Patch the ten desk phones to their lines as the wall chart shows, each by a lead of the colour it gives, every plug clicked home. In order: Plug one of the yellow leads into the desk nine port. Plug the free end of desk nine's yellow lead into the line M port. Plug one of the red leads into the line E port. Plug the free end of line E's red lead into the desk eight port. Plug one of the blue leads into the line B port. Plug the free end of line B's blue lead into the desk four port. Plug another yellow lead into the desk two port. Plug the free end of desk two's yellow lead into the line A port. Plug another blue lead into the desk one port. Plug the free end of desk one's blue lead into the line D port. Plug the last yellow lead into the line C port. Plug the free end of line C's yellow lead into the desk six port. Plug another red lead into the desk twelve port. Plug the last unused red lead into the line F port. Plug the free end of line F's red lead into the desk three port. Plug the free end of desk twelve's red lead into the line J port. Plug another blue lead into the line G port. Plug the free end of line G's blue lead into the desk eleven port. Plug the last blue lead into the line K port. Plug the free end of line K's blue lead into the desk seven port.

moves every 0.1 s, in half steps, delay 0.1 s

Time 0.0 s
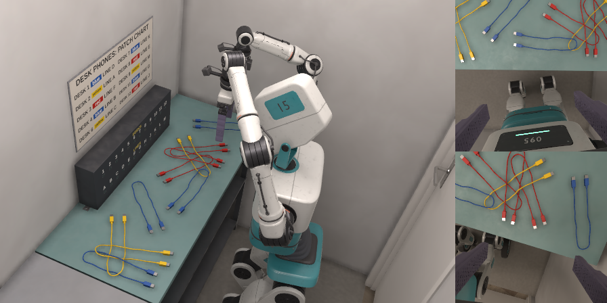C541 R544781664500600500523500597128e614740666 L529756573500600500523500597128e549724510

hold
B503500494
B509500481
B516500468
R500502502 B517499466
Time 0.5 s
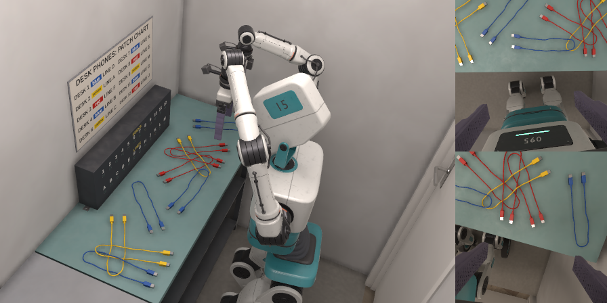C541 R547781668500600500528500596128e617740666 L527755577500600500528500596128e544724513

B511499477
hold
R503498496
R498498498
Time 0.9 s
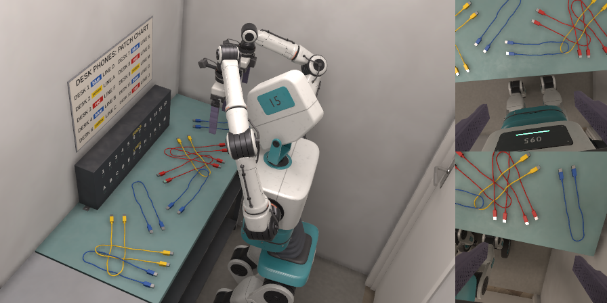C541 R549781671500600500532500595128e619741666 L525755581500600500532500595128e540724517

hold
hold
hold
hold
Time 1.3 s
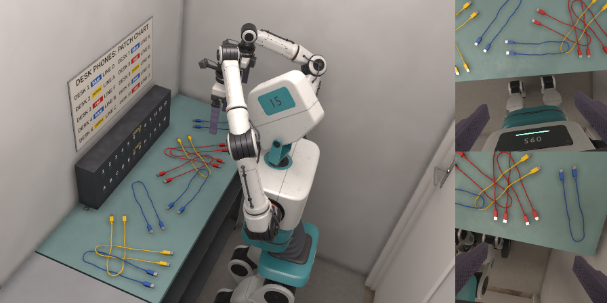C541 R549781671500600500532500595128e619740666 L525755581500600500531500595128e540724517

hold
hold
L500500502502500498500
L501504506505496495500
L499508514510494490500
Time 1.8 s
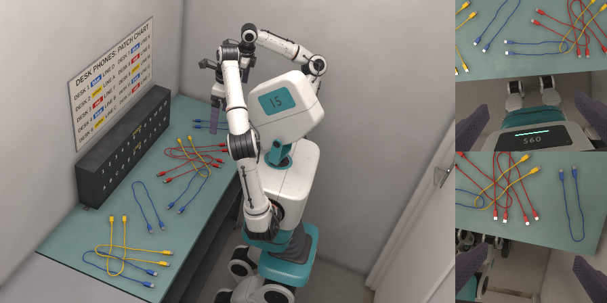C541 R548781671500600500532500595128e619740666 L525756582502600502530497595128e539724516

L498508522515490484500
L501508529520486477500
L504508535525480472500
L505504540529476465500
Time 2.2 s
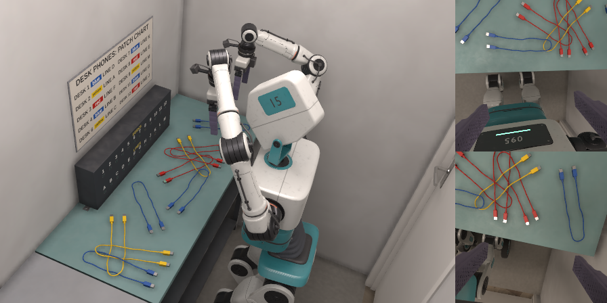C541 R548781671500600500532500595128e619740666 L525758588517597518518479596128e532726511

L505494542533470455500
L502484543534464447500
L498472544532458437500e436540441
L488458541530454428500e432550439
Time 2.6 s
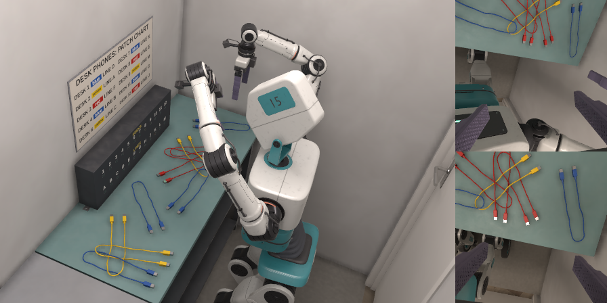C541 R549781671500600500532500595128e619740666 L526754597543577548479457588128e520732500

L473446536529450420500
L454438526527448409500
L432434514523448400500
L407436499518448393500e455578423
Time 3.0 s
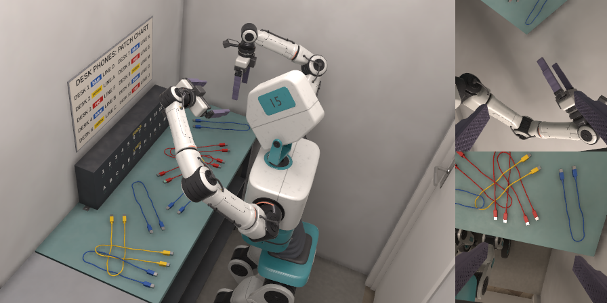C541 R548781671500600500532500595128e619740666 L516741603554530579424477561128e508745485

L381446484513448388500e464584420
L359466470511450384500e476584420
L344492455512454380500e486586420
L334522441510456378500e498584420
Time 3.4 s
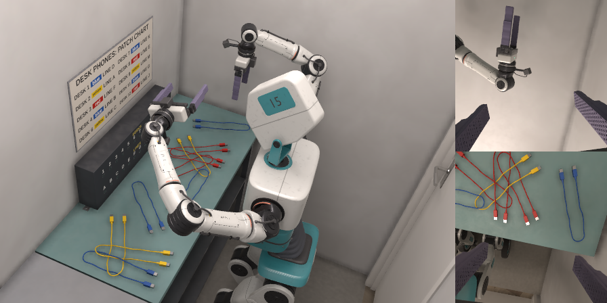C541 R548781671500600500532500595128e619741666 L486734597525484595418550530128e502764468

L335554427510458378500e513578421
L345586416510460382500e522574427
L360612409509462386500e529568432
L382632403510462390500
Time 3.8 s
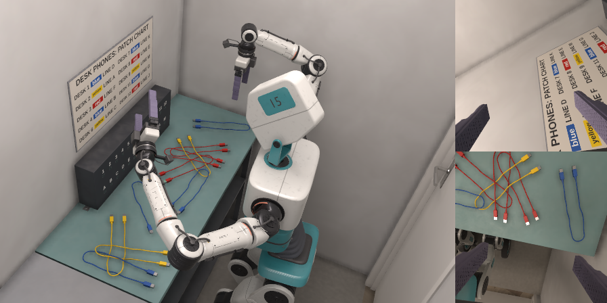C541 R548781671500600500532500595128e619741666 L452752579475477594484597519128e506780451

L408646402509462396500
L434654404510464404500
L458652407508466414500
L480646413506468422500
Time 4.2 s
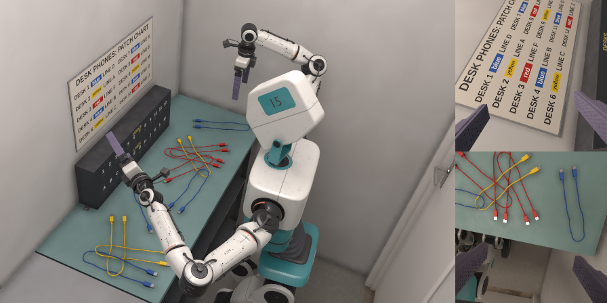C541 R548781671500600500532500595128e619740666 L438781560444499583542586529128e513789442

L498632422505470432500
L511616431503472442500
L517598440501476451500
L519578453501482462500
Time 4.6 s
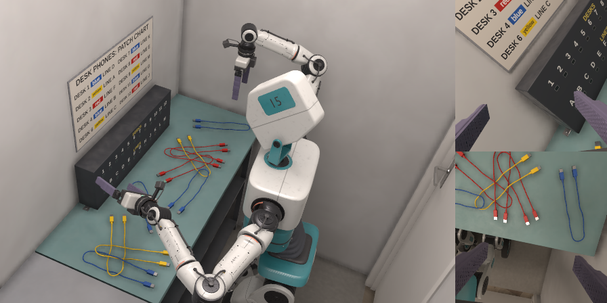C541 R548781671500600500532500595128e619740666 L438811542433530568571553546128e525794433

L516558466499486471500
L512536480499492482500
L506516491499496492500
hold
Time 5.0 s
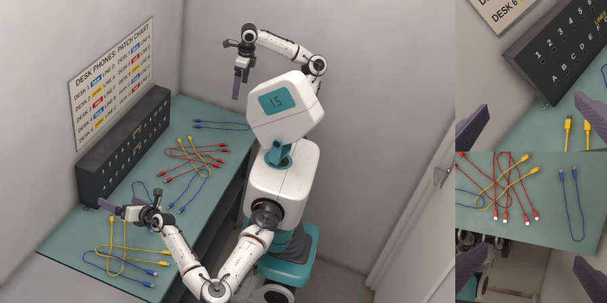C541 R548781671500600500532500595128e619740666 L441820536434539563575542552128e528795431

hold
hold
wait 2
R504502503
R510506512500502502500
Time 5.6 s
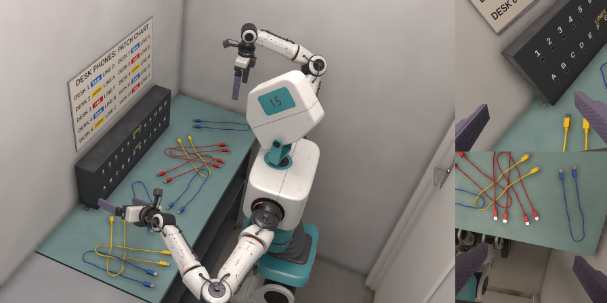C541 R549781671500600500532500595128e619741666 L441820536434540563574542552128e528795431

R518514524499506504500
R525524531499508506500
R530534538499510506500
R533544541499510506500
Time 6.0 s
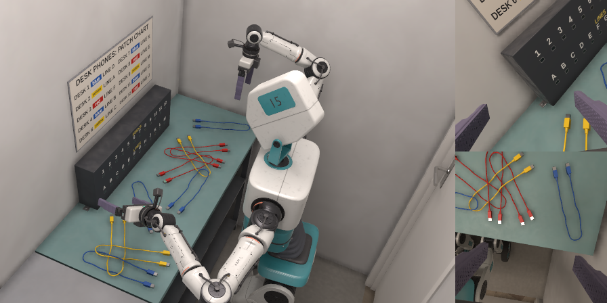C541 R553785676496600500536502593128e623745669 L441820537434540563575542552128e528795431

R530554538499508508500
R518564532498504510500
R506570523498500510500e519596542
R490574512498498510500e502602543
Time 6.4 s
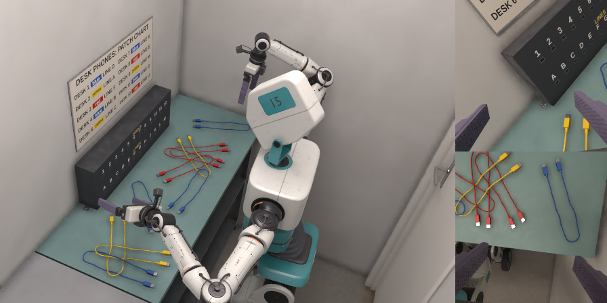C541 R558798684489599498540506591128e632761677 L441820537434540564575542552128e528795431

R471572501500494510500e489600539
R455562488504488513500e473592534
R444552475505486515500e462584530
R435540466507484516500
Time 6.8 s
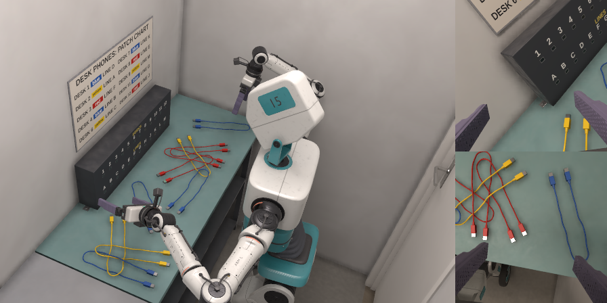C541 R549814682478598498532509594128e628788687 L441820537434540563574542552128e528795431

R432526459509482516500e437568523
R433514455511482516500e436554517
R437502454511482516500e439538511
R445496457510484514500e448522507
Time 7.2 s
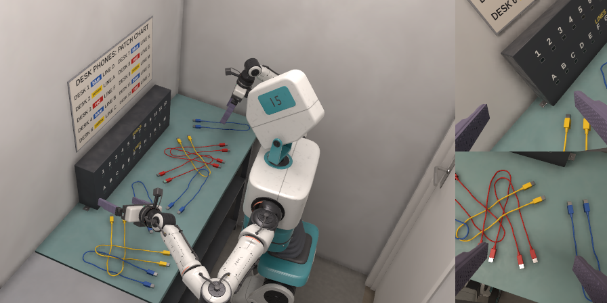C541 R536818674468595502520504598128e617798690 L441820537434540563574542552128e528794431

R458494466508488512500e458516505
R472494475506492509500e473506501
R484496485503496507500e484504499
hold
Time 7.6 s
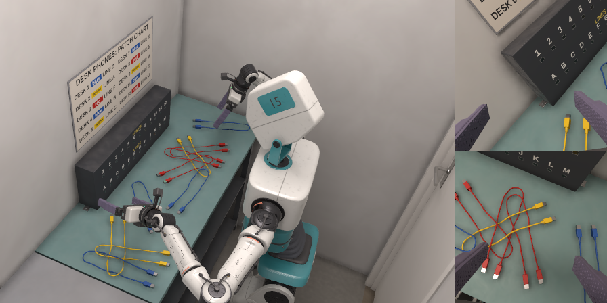C541 R527816667460591505512500599128e606802691 L441820537434540563574542552128e528794431

hold
hold
R500500500500498500460 L503500496500498498460
R500500500500498500460 L511498484498492491460
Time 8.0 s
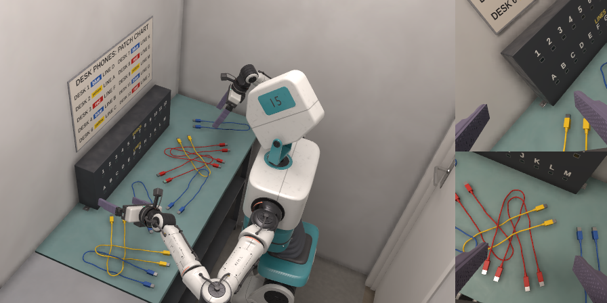C541 R527817667459591505511500599128e606802691 L441820536433540563574542552128e528795431

R502500500500500500460e506490499 L522498471493484482460
L537496454491474472460
R500500500500500500460 L550496440488468463460
R500500500498500500460 L559498432488464457460
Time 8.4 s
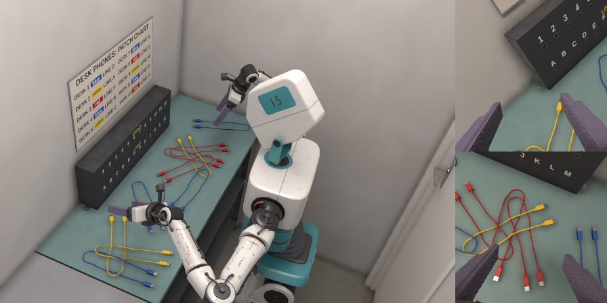C541 R528817667459591505511500599088e608801691 L447819529433553551572533561088e530793430

R500500500498500500460 L564496428488464453460
R500500500500500500460 L568494427491464450461
R500500500502500500460 L570494430493466450500
R500500500500500500476 L562494438494472456500
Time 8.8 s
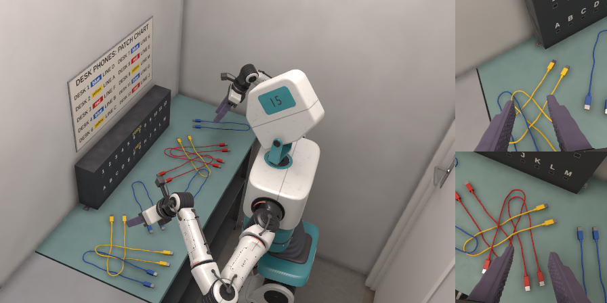C541 R527817667460591504511500599034e607801691 L464818511448581527560512579048e531791430

L552494451497480463500
L537496464499486471500
L525498476500490480500
L512498488498494489500
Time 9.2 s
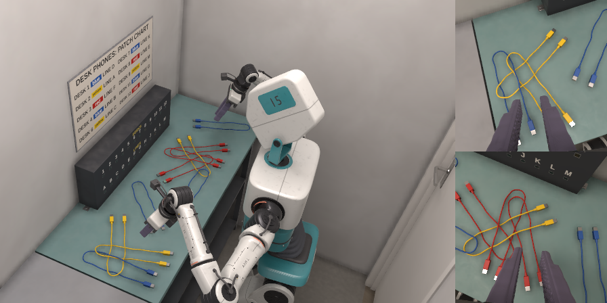C541 R527817667460591504511501599028e608801691 L472817502464591521551500586028e530790430

hold
hold
hold
R483514503502512502500
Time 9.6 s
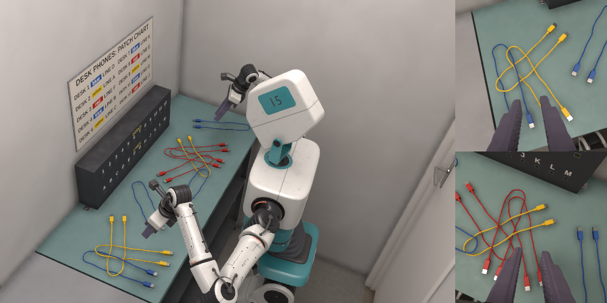C541 R528817667460591504511500599028e608801691 L473817502465591520551500586028e530789431

R464532508501526504500
R443548510501540506500
R430558514502550509500e444520496 L500500500
R422568516506558509500e432528494
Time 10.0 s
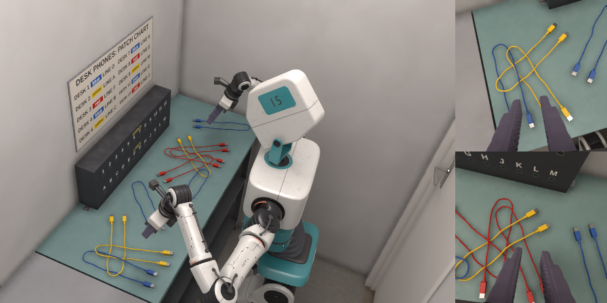C541 R518825669459590514533500594028e602805691 L473817502465591520551501586028e530789431

R417572517508564512500e415532484
R416574517508564512500e405532474
R419572518508564510500e404526468
R430564516509556508500e413518466
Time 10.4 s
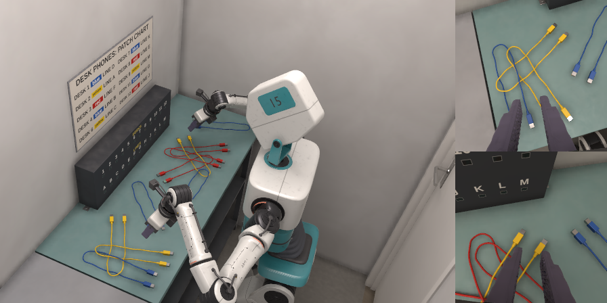C541 R498843673467586540577500564028e578812686 L473816502465591520551501586028e529790431

R443552512509546506500e425516464
R460538509507534505500
R472526507505522505500
R487514504502512502500
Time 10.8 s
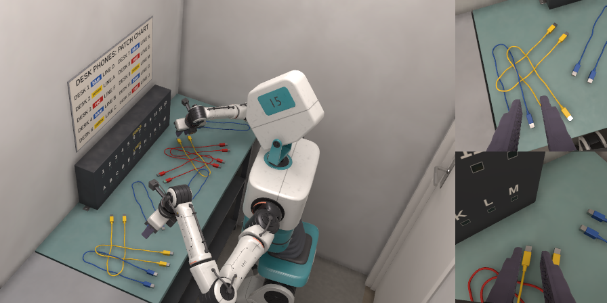C541 R489851675476582552591499542028e567815680 L473817502465591520551501586028e529790431

R496504501
hold
hold
R502518502
R502536502
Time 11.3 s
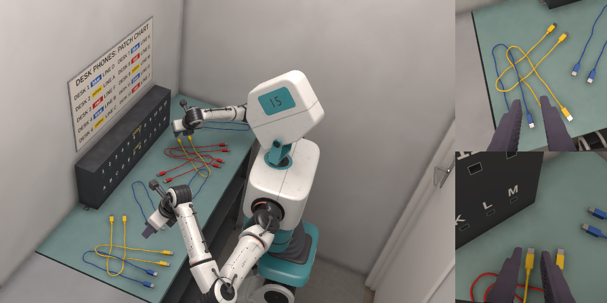C541 R488853675478582553592500539028e565817678 L473817502465591520551500586028e530790431

R502544502
R500540502
R500530502
R500520500
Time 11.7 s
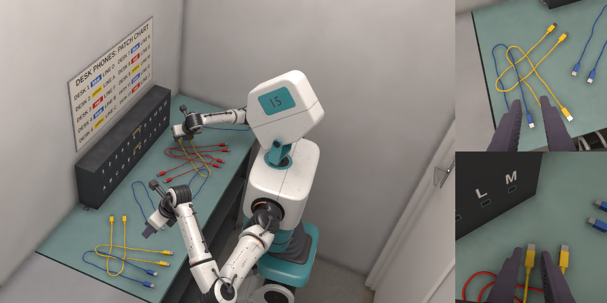C541 R488862676478582553592500539028e567820678 L473817502465591520551500586028e530790431

R500510500
R500504500
hold
R500500500500500500472
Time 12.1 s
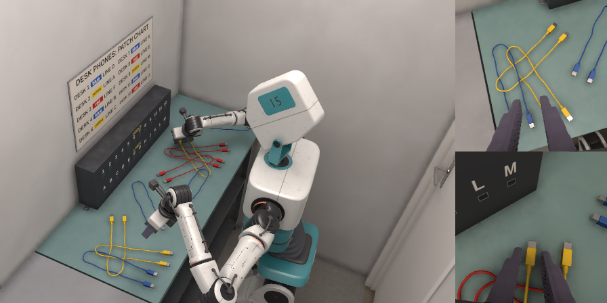C541 R488864676478582553592500539028e567821678 L473817502465591520551500586028e530790431

hold
hold
hold
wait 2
R500478498
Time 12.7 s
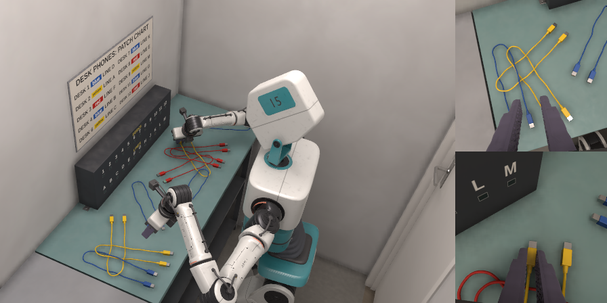C541 R488864676478582553592500539013e567821678 L473817502465591520551500586028e530790431

R499454496500496500500
R487432483500482500500e491468506
R473420471502466500500e489462506
R462420454502450500500e491466504
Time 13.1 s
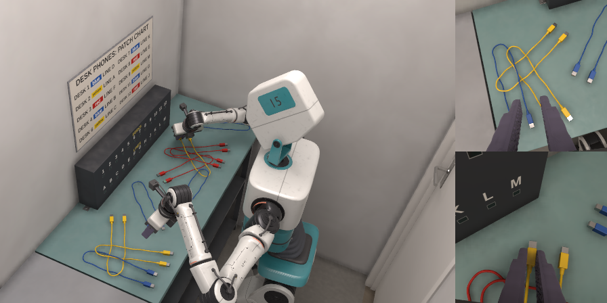C541 R487855674474582551589500545013e566817679 L473817502465591520551500586028e529790431

R456424443502440500500e495468505
R452426438502436500500e495466505
R450428440502436502500
R445444457500448502500
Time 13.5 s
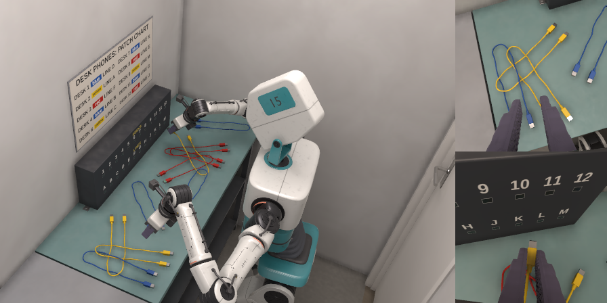C541 R476835661453581535558499582013e564808680 L473816502465591520551501586028e530790431

R443462477500464500500
R450482495500480500500
R464498508
R482502509
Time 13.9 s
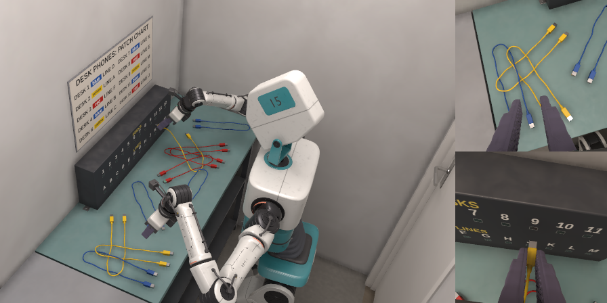C541 R465829657446581523537499593013e559805677 L473817502465591520551500586028e530790431

hold
R500500500
hold
hold
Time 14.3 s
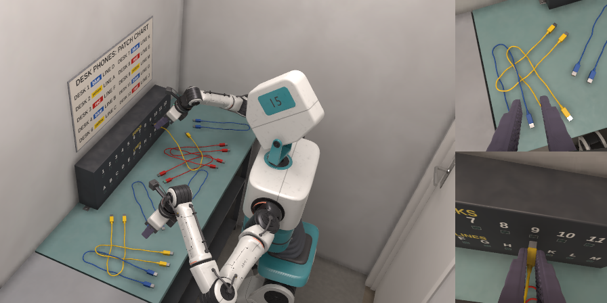C541 R464829658446581523537499593013e559805677 L473817502465591520551500586028e530790431

hold
hold
hold
R498500502
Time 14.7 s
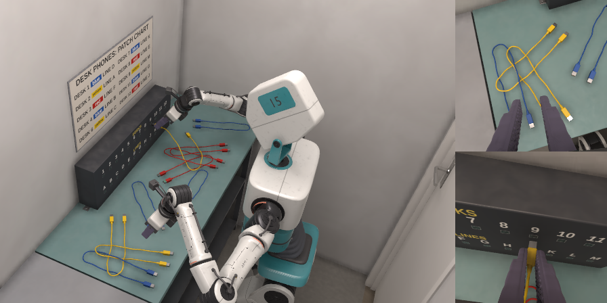C541 R464829658446581523537499593013e559805677 L473817502465591520551500586028e530790431

R494500501
R491500502
R489500504
R489498504
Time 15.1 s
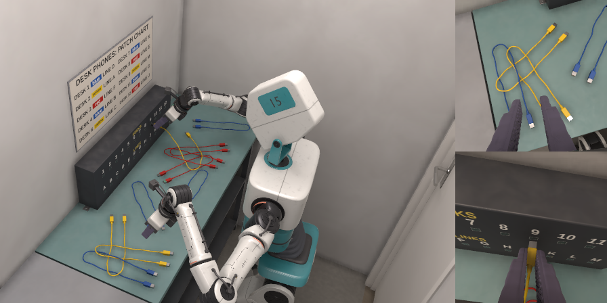C541 R462829658446581523537499593013e558805677 L473817502465591520551500586028e530790431

R489498504
R491500504
R489500506
R484500507
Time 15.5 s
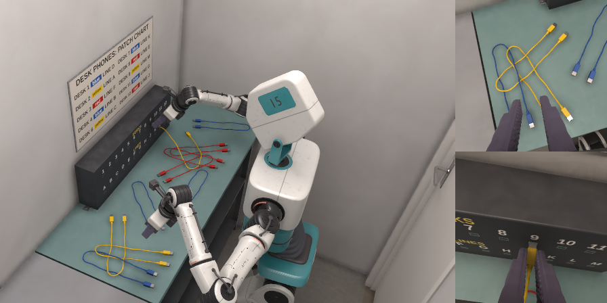C541 R461829659446581523537499593013e557805676 L473816502465591520551500586028e530790431

R485500505
R482500507
R478500508
R476500510
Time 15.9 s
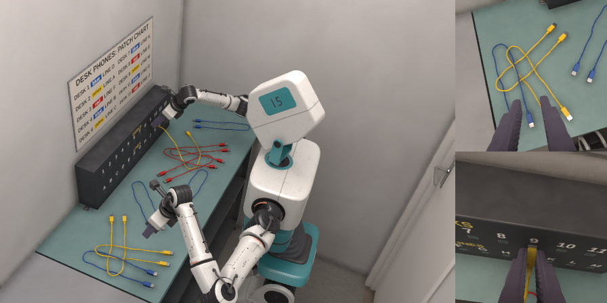C541 R460829659448582522537499593013e556804675 L473816502464591520551501586028e530790431

hold
R482500509
hold
hold
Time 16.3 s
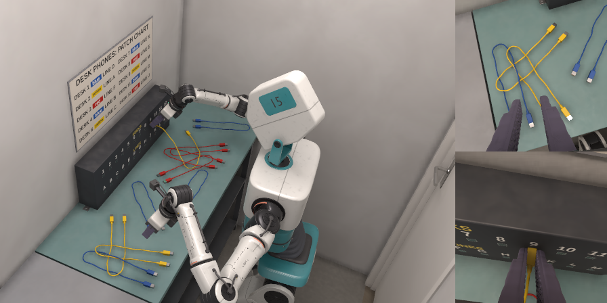C541 R459829660448582522537498593013e555804674 L473816502464591520551501586028e530790431

hold
hold
hold
hold
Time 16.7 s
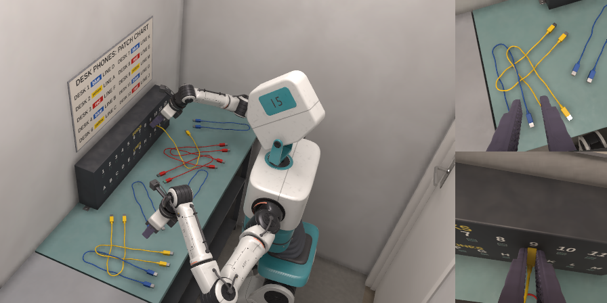C541 R459829660448582522537498593013e555804674 L473816502464591520551501586028e530790431

R491500502501500506510
R500500500501500506515
R502500500
hold
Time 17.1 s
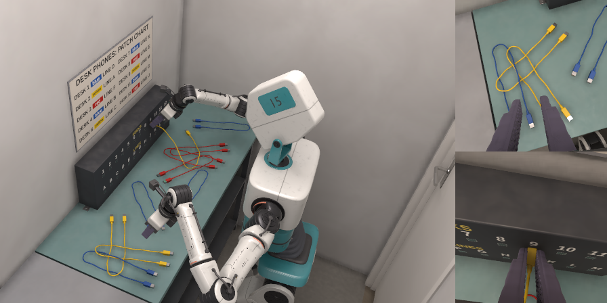C541 R459829660446581523537499593013e556805675 L473817502465591520551500586028e529790431

hold
R502498498
R511482496
R523464494500502500500
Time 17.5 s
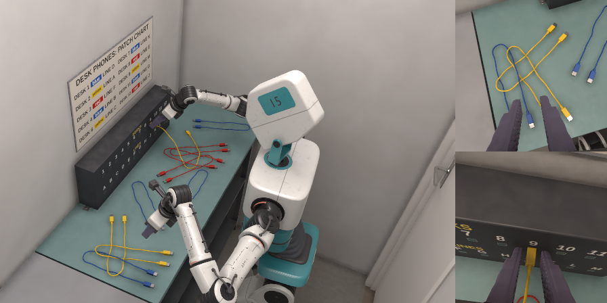C541 R459828660446581523537499593028e557805676 L473817502465591520551500586028e530790431

R545458510500512500500
R563466534500522500500
R571500556498530500500e544498528
R572540570498538498500e557512533
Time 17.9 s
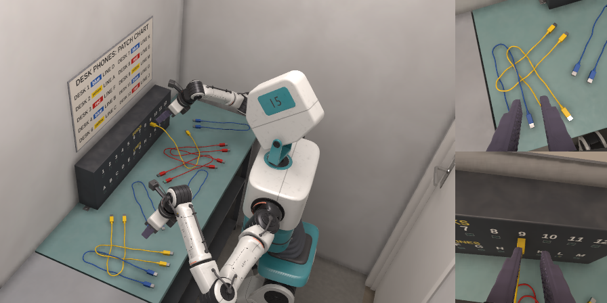C541 R470821664448580529548499588028e563803680 L473817502465591520551500586028e530790431

R568566572498538498500
R563578567498534498500
R560580562498532498500
R558580560498532498500
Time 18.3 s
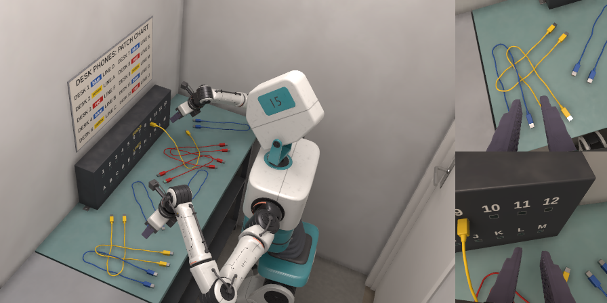C541 R485835679458581541570500572028e576809686 L473817502465591520551500586028e530790431

R551570552500528500500
R543558543500524500500
R533542532500518500500
R520528522500512498500
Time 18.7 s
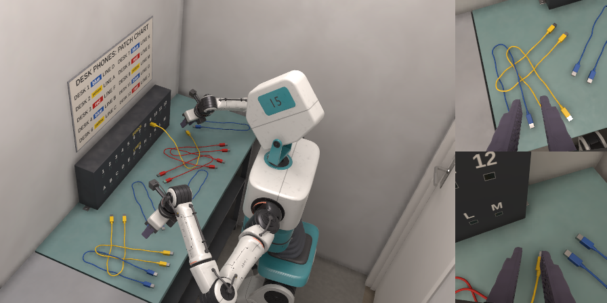C541 R496850690467582548583500556028e585812688 L473816502465591520551500586028e530790431

R510514510
hold
hold
hold
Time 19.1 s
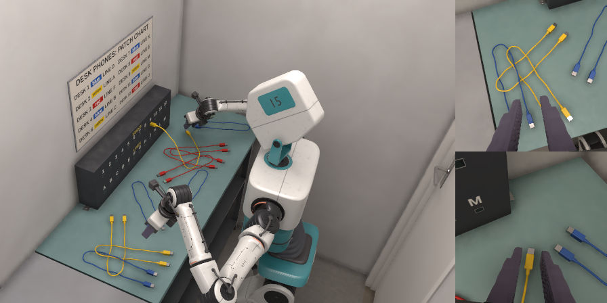C541 R498852692470582549585500553028e586813688 L473817502465591520551500586028e530790431

R500518500498502500500
R502536502
R502544502500502500500e504508499
R502540502e504508499
